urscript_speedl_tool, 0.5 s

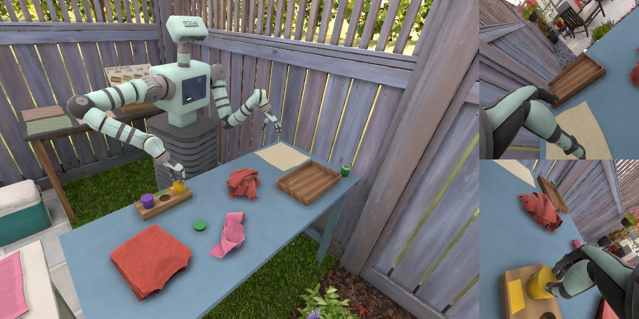R -252 670 873, 0 100 0, 97 0 -23, 15, tips 13 23 105, 18 52 106, 3 50 106. L 201 568 1223, 0 100 0, -83 0 55, 81, tips 13 10 103, 18 -89 104, 3 -90 105. Base. Camera 775, 2 53 85, 100 -4 0

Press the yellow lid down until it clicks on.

speedl(in_tool([0.000, 0.000, 0.000, 0.00, 0.00, 0.00]), a=5) # right
rq_move(255) # right
set_thumb([0.000, 0.014, 0.000]) # right
set_index([0.000, -0.015, 0.000]) # right
set_middle([0.000, -0.012, -0.002]) # right
speedl(in_tool([0.000, 0.000, 0.000, 0.00, 0.00, 0.00]), a=5) # left
rq_move(0) # left
set_thumb([0.000, 0.000, 0.000]) # left
set_index([0.000, 0.000, 0.000]) # left
set_middle([0.000, 0.000, 0.000]) # left
set_base([0.000, 0.000, 0.000])
